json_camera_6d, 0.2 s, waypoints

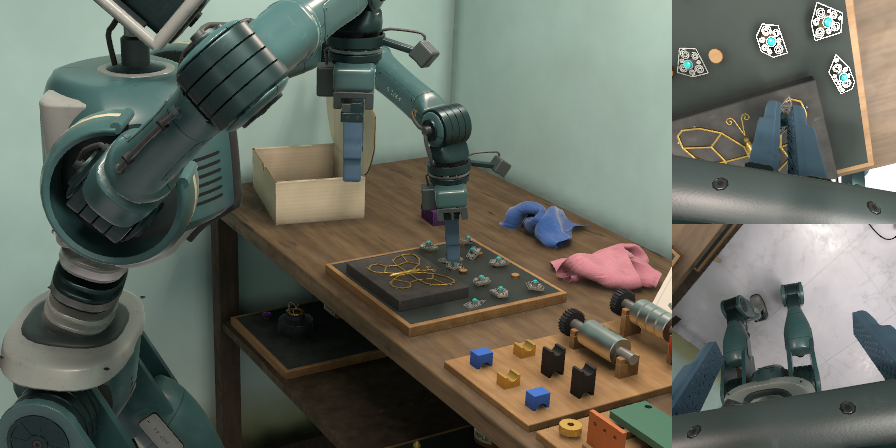R 21 -83 1367, -1 94 35, -4 35 -94, 110. L 187 44 1794, 8 94 34, -4 35 -94, 8. Base. Camera 1567, 1 -94 -35
{"right": {"position": [0.021, -0.083, 1.367], "rotation": [0.999, 0.027, -0.036, -0.043, 0.346, -0.937], "gripper": 0.110}, "left": {"position": [0.187, 0.044, 1.794], "rotation": [0.996, -0.063, -0.063, -0.037, 0.346, -0.938], "gripper": 0.008}, "base": [0.000, 0.000, 0.000]}

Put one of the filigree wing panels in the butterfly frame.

{"right": {"position": [0.021, -0.083, 1.367], "rotation": [0.999, 0.027, -0.036, -0.043, 0.346, -0.937], "gripper": 0.110}, "left": {"position": [0.163, 0.058, 1.783], "rotation": [0.949, 0.108, -0.297, -0.316, 0.324, -0.892], "gripper": 0.007}, "base": [0.000, 0.000, 0.000]}
